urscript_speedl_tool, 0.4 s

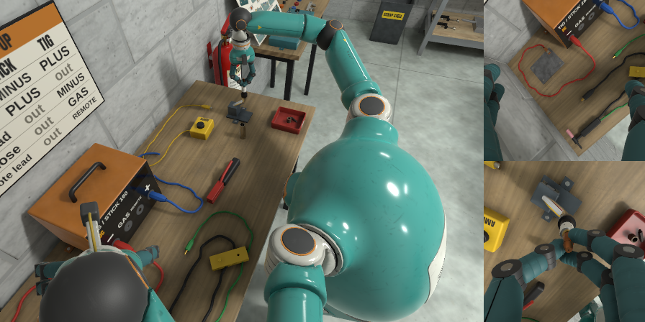R -18 657 919, 0 100 0, 97 0 24, 0, tips 0 -6 144, 12 12 146, -12 1 143. L -222 417 149, -45 80 41, 88 31 36, 126, tips 0 75 145, 12 -74 147, -12 -74 147. Base. Camera 840, -3 78 63, 100 3 0

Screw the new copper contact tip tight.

speedl(in_tool([0.014, -0.008, 0.003, -0.02, -0.01, 2.25]), a=5) # right
rq_move(255) # right
set_thumb([0.000, 0.000, 0.000]) # right
set_index([0.000, 0.000, 0.000]) # right
set_middle([0.000, 0.000, 0.000]) # right
speedl(in_tool([0.000, 0.000, 0.000, 0.00, 0.00, 0.00]), a=5) # left
rq_move(0) # left
set_thumb([0.000, 0.000, 0.000]) # left
set_index([0.000, 0.000, 0.000]) # left
set_middle([0.000, 0.000, 0.000]) # left
set_base([0.000, 0.000, 0.000])
